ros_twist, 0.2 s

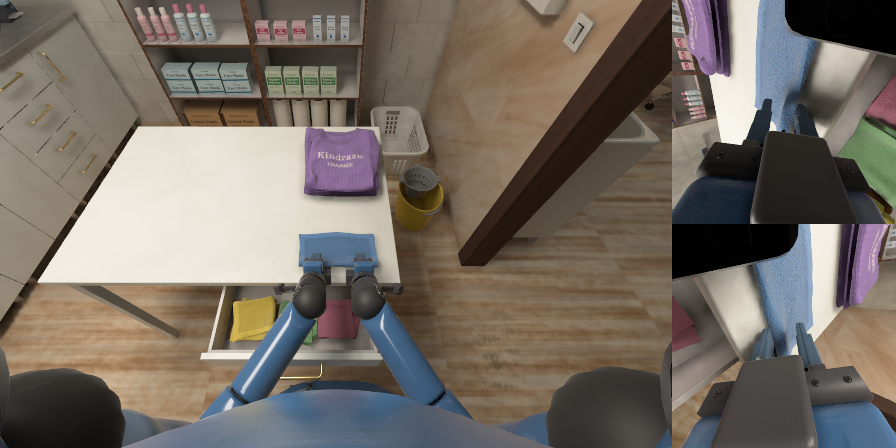R 491 -74 836, 76 0 -65, 65 0 76, 34. L 493 58 835, 76 0 -65, -65 0 -76, 34. Base. Head 0 55. Camera 103 0 1598, 57 0 -82, 0 -100 0

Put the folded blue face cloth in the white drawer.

right_twist: {linear: {x: -0.074, y: -0.001, z: 0.041}, angular: {x: 0.00, y: 0.08, z: 0.00}}
right_gripper: {position: 0.034}
left_twist: {linear: {x: -0.076, y: -0.001, z: 0.046}, angular: {x: 0.00, y: 0.10, z: 0.00}}
left_gripper: {position: 0.034}
cmd_vel: {linear: {x: 0.000, y: 0.000}, angular: {z: 0.00}}
head: {pan: 0.00, tilt: 0.00}
